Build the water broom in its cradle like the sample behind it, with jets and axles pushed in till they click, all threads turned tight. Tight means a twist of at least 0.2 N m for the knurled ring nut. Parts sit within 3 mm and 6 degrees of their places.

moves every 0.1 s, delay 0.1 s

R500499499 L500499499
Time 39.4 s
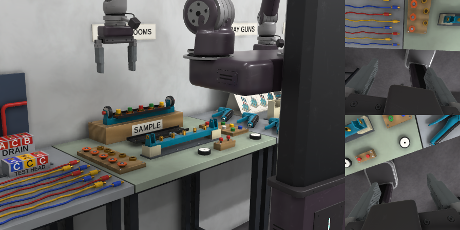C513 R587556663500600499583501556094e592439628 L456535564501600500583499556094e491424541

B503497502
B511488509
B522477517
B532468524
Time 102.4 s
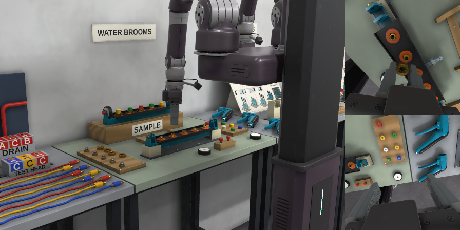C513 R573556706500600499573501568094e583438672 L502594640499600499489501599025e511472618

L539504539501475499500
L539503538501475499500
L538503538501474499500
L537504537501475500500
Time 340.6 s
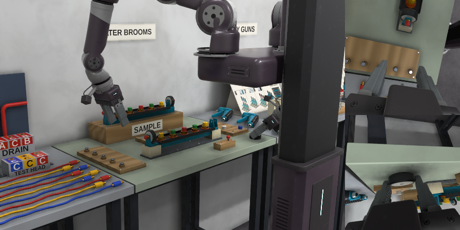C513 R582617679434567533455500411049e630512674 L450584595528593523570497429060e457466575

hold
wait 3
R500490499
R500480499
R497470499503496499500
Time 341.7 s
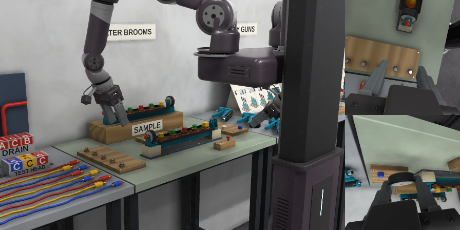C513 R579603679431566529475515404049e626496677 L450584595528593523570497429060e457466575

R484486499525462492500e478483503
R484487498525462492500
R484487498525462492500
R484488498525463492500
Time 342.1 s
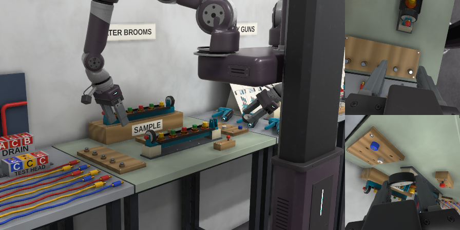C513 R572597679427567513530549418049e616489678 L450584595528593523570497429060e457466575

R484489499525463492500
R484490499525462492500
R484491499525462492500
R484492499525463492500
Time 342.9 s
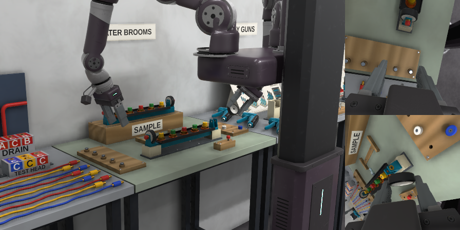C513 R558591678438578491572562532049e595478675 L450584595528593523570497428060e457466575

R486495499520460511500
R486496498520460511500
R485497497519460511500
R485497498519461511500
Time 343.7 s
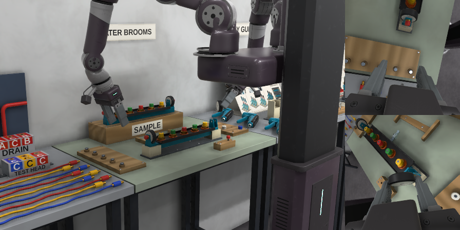C513 R546589677443571460470528591049e584483678 L450584595528593523570497429060e457466575

R491502499516467510500
R493505500512477507500
R496509500506489503500
R498506500502496501500
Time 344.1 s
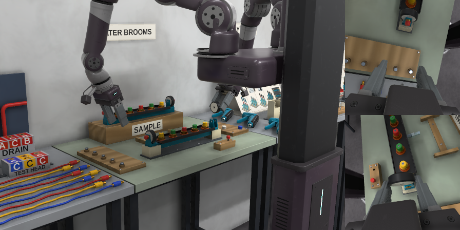C513 R542591677453574452433505574049e579486677 L450584595528593523570497429060e457466575

hold
hold
hold
R501500499
R500503499
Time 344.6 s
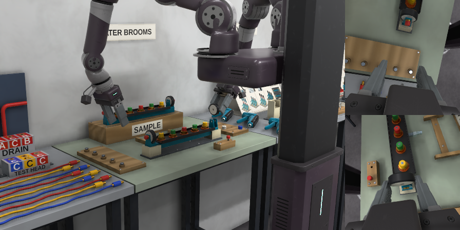C513 R541592677453574452432504573049e578486678 L450584595528593523570497429060e457466575

R500504500
R500505500
R500505499
R500504499501500500500
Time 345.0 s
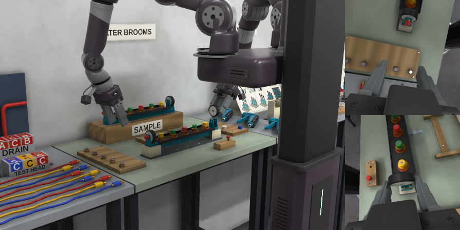C513 R541594677453574452432504573049e578489678 L450584595528593523570497429060e457466575

R500504499
R500505499
R501505499
R501504500
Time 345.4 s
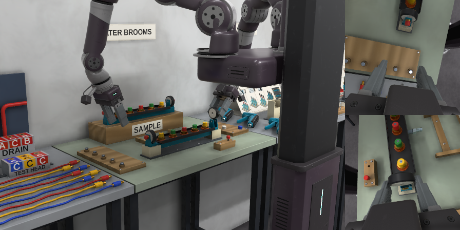C513 R541596677453575452432504573049e577490678 L450584595528593523570497429060e457466575

R501504500
R501505500
R501505500
R501505499
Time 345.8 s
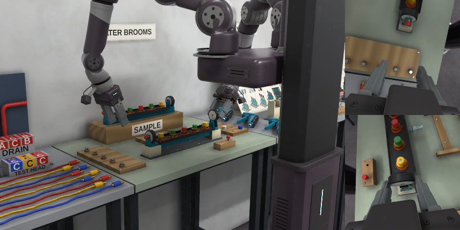C513 R541599677453575452432504573049e577493679 L450584595528593523570497429060e457466575

R501505499
R500504500
R500504500
R501505499
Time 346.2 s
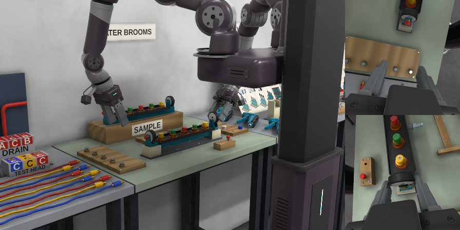C513 R541601677453575453432504573049e577495679 L450584595528593523570497429060e457466575

R501505499
R501505500
R501505500
R501504500
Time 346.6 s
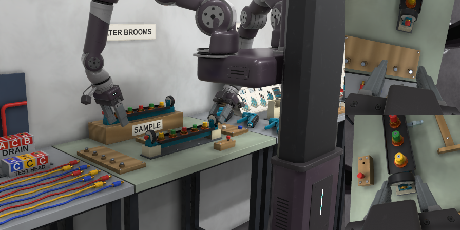C513 R541603677453575452432504573049e577497679 L450584595528593523570497429060e457466575

R501504499
R501505499
R500504500
hold
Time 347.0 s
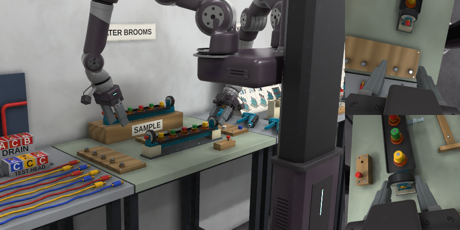C513 R541605677453574452432504573049e577499680 L450584595528593523570497429060e457466575

R501499499
hold
R501499499500500500500
hold
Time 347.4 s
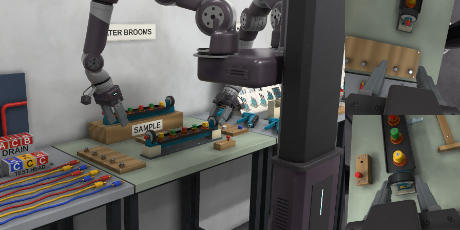C513 R541605677453575453432504573049e577498680 L450584595528593523570497429060e457466575

hold
hold
R501499499500500500513
hold
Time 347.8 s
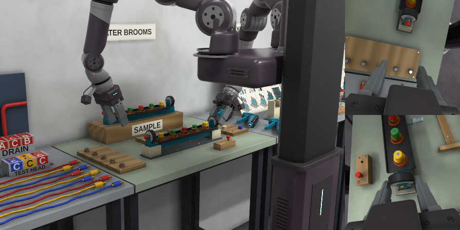C513 R541605677453574452432504573049e577498680 L450584595528593523570497429060e457466575

hold
hold
R502497502
R506491505
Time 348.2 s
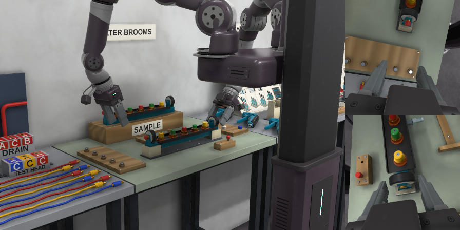C513 R541604678453574452432504573062e577498680 L450584595528593523570497429060e457466575

R511483508500502500500
R517477509498506499500
R517478503495516497500
R513486491491529495500
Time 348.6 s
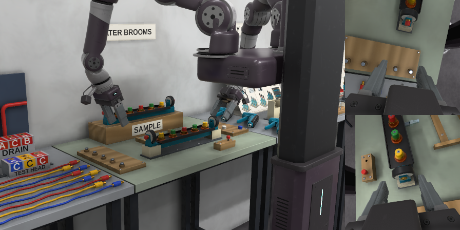C513 R546597681449574456441507580062e583490680 L450584595528593523570497428060e457466575

R510495480489538494500
R509499476488542494500
R508500476488543494500
R508500477488542494500e508491484 Le500500499
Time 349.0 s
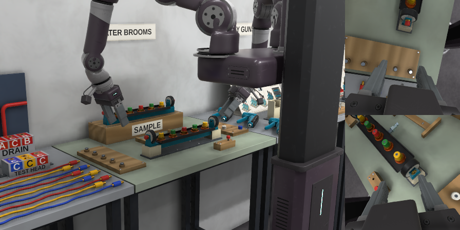C513 R550595672436574478496525597062e589485674 L450584595528593523570497429060e457466575

R507500478487542494500e501492491 Le501500500
R506501480487543494500e493494496 Le501500499
R505502482485540492465e485495499 Le501500499
R505502484479535490500e480493502 Le501500500
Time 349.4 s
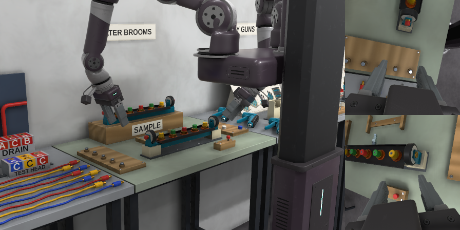C513 R552596663438579502553540575060e587482671 L450584595528593523570497429060e457466575

R503501485472531490500
R501501485468529490500
R501501485466527491500
R500501485465527491500
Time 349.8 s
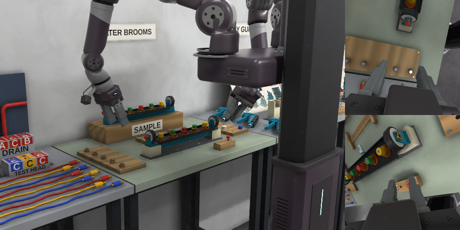C513 R553596657449586489582552524027e579479675 L450584595528593523570497428060e457466575

R499500486465527491500
R499499486465527491500
R498499486465527491500
R497499487466527490500
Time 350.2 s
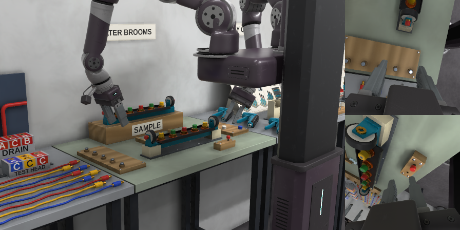C513 R552596651452581466587537466027e576482686 L450584595528593523570497429060e457466575

R496500488467526491500
R496501491468525491500
R497504493475520493500
R498510495487511496500
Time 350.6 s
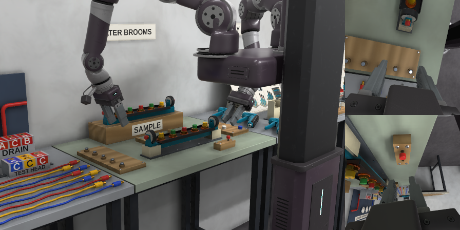C513 R550597647447569450571503430027e577490693 L450584595528593523570497429060e457466575

R499512496496504499500
R500507498
hold
hold
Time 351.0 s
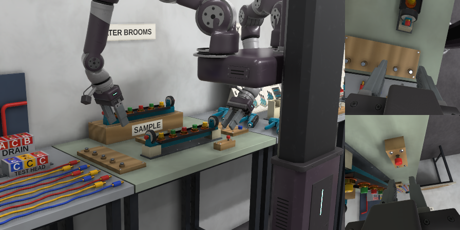C513 R550600646446567449569500427027e577495693 L450584595528593523570497429060e457466575

R501505501
R502510501
R502514501
R502514501
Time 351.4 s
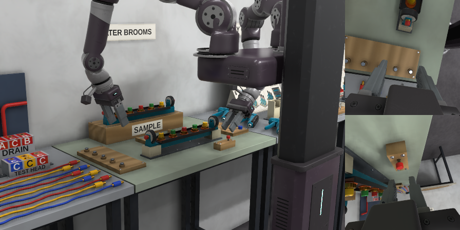C513 R550604647446567449569500427027e578499693 L450584595528593523570497429060e457466575

R502513500
R501510500
R501506499
hold
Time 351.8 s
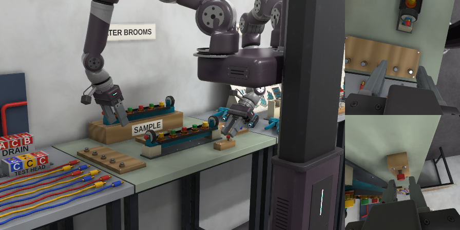C513 R550609647446567449569500427027e578503693 L450584595528593523570497429060e457466575

hold
R500499500500500500473
hold
hold
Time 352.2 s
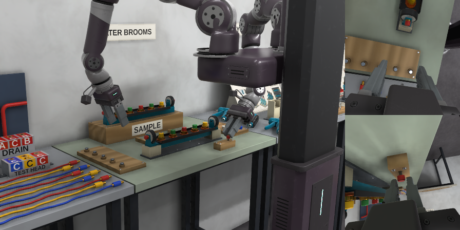C513 R550609647446567449569500427014e578503693 L450584595528593523570497429060e457466575

hold
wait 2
R501491500
R501483500
R501476499
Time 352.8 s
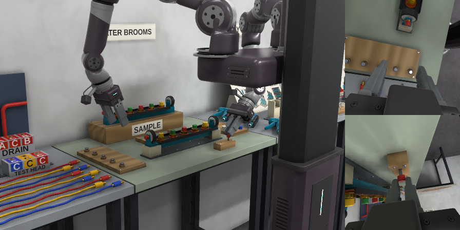C513 R550605647446567449568500427014e578500693 L450584595528593523570497429060e457466575

R501473499501499501500
R503472502504494505500
R505475505509487509500
R507483507516478515500
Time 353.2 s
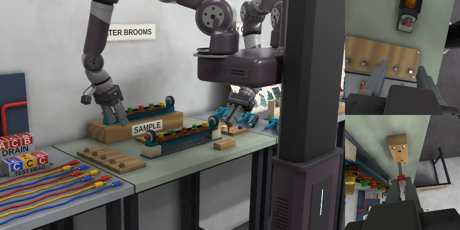C513 R551595648446568450574509434014e579488693 L450584595528593523570497429060e457466575

R509492509521471520500
R509497511524468522500
R509499513525468522500
R508499513525468521500
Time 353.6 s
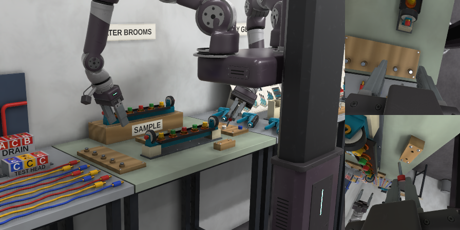C513 R555593653448568449585549479014e584485693 L450584595528593523570497429060e457466575

R507499513525468521500
R506499514525468522500
R505500515524468522500
R504500518524467521500
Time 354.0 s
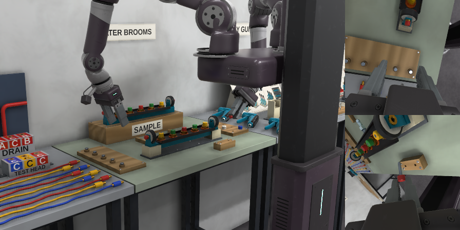C513 R557593659449570450561571537014e587483692 L450584595528593523570497429060e457466575

R503499520524467521500
R501499523524467521500
R499499525523467521500
R497499527523467521500
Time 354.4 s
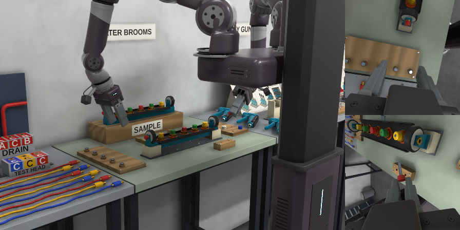C513 R557593669451572450511562578014e587482692 L450584595528593523570497429060e457466575

R496499527523467521500
R495500528523467521500
R494500527523467521500
R495502524522468520500
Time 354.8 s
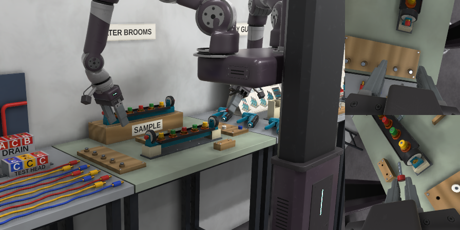C513 R555593680453573451455528585014e586483693 L450584595528593523570497429060e457466575

R496506520519472518500
R497511513512483511500
R499514507
R500510502
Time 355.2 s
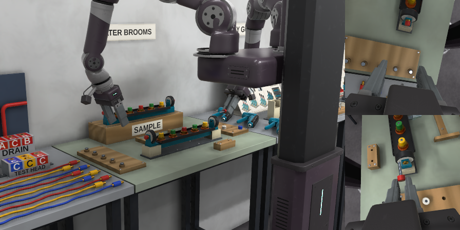C513 R554597687453574452431504572014e585489694 L450584595528593523570497429060e457466575

hold
hold
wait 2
R501500500
R500502500
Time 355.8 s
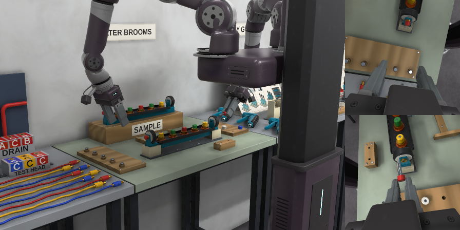C513 R554598687453574452432504573014e585490694 L450584595528593523570497429060e457466575

R500503501
R499504501
R499505500
R499505500
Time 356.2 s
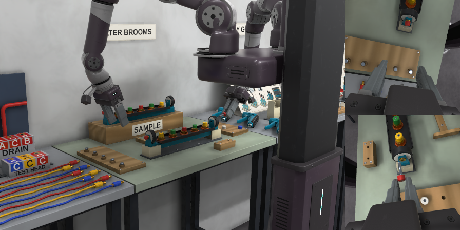C513 R553600688453574452431504573014e584492694 L450584595528593523570497429060e457466575

R500505500
R500505501
R500505501
R499504501
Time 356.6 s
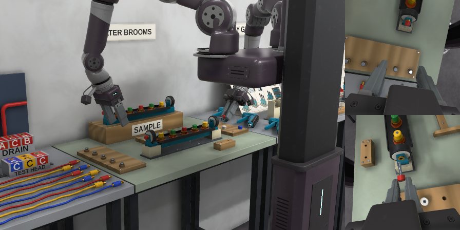C513 R553602688453574452432504573014e584494694 L450584595528593523570497429060e457466575

R499504500
R498503499
R497502497
R497501496
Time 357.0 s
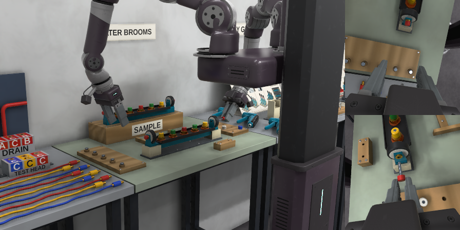C513 R552604688453574452432504573014e583496694 L450584595528593523570497429060e457466575

R497500495
R496499495
R496499496
R497499496
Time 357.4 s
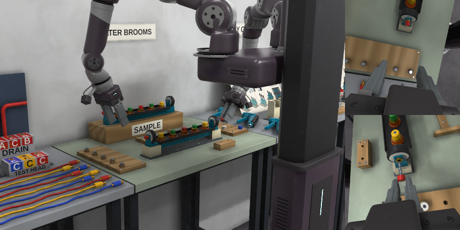C513 R550605686453574452432504573014e582496694 L450584595528593523570497429060e457466575

R497499495500500501500
R496500494
R496500494
R497499495
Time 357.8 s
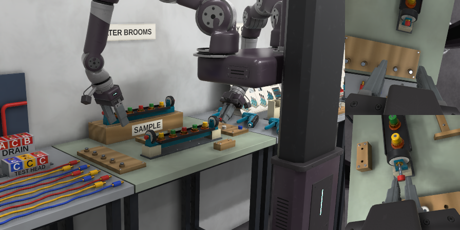C513 R548605685453574452432503573014e581496693 L450584595528593523570497429060e457466575

R497499494
R495499493
R494499491
R492499490
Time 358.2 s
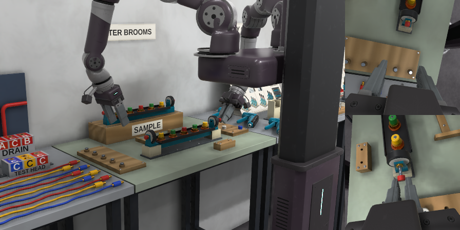C513 R548605684453574452432503573014e579495693 L450583596528593523570497428060e457466575

R494499493
R496499495
R497499495
R496499493
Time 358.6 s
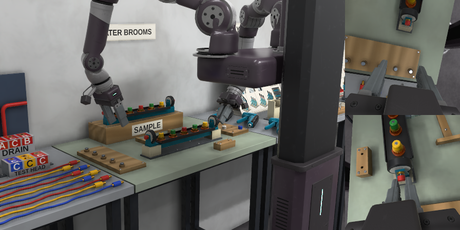C513 R545605682453574453432503573014e578495692 L450584595528593523570497429060e457466575

R494499492
R493499490
R493500490
R492500489
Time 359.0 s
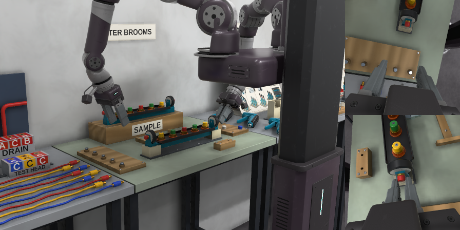C513 R545604681453575453432503573014e577494691 L450583596528593523570497428060e457466575

R500499499500500500500
R502499500
hold
hold
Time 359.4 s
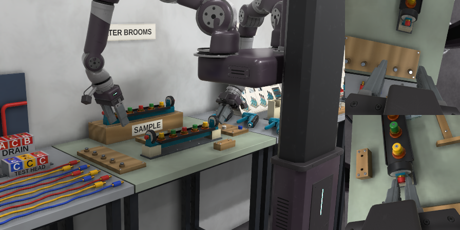C513 R544604681453575453432503573014e577494692 L450584595528593523570497429060e457466575

hold
hold
R502500499499500501500
R503500500
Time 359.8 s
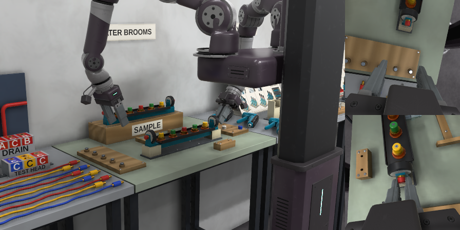C513 R544604681453575453432503573014e577495692 L450584595528593523570497429060e457466575

hold
hold
hold
R501499500500500500500
hold
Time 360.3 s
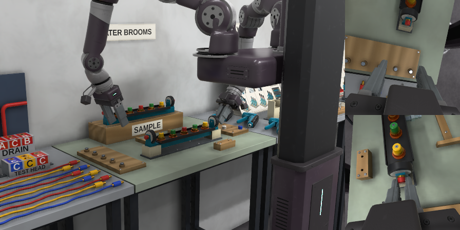C513 R544604681452574452432503573014e577495692 L450584595528593523570497429060e457466575

hold
hold
R501499499
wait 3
R501499499500500500513
hold
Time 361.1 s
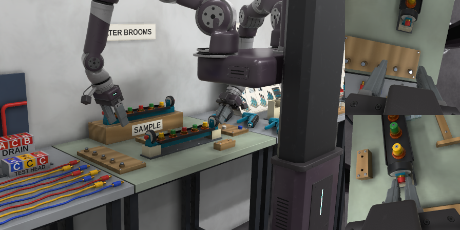C513 R544604681452574452432503573015e577495692 L450584595528593523570497429060e457466575

hold
hold
R502500502
R509500508
